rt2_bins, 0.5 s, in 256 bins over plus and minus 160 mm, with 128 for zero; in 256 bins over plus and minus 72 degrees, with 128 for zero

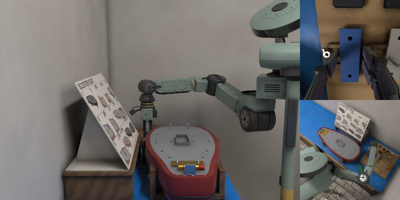R 727 -33 40, 0 0 -100, 36 -93 0, 48. Base. Camera 134 1349 451, 38 -91 -15, -92 -38 -2

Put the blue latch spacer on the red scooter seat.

0 128 128 128 128 128 127 205 128 128 128
